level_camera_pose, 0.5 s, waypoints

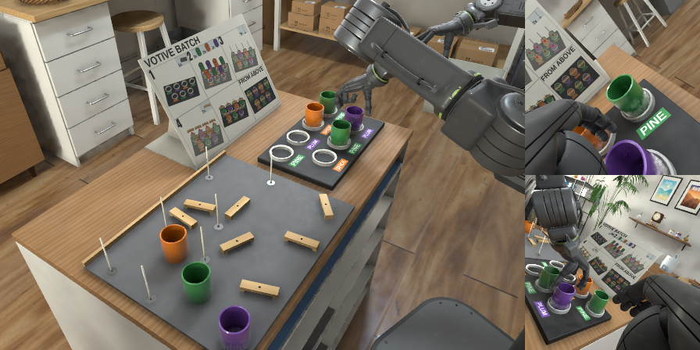R 480 475 1150, -34 90 -28, -94 -34 5, 81, tips 13 -10 103, 18 89 104, 3 90 105, -11 90 102, -24 88 86. L 259 578 1040, 0 100 0, 84 0 -54, 72, tips 12 5 105, 21 -80 106, 5 -80 106, -8 -35 51, -18 -33 46. Base. Camera 662, 0 62 79, 100 -1 0
R620619537466590472406466505081t500500500i500500500m500500500r500500500l500500500 L565645510500600500584500446072t500500500i500500500m500500500r500500500l500500500 B500500500

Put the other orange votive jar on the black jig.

L551633495500600500584500445070t500497500i499499500m500499500r500502503l500500502
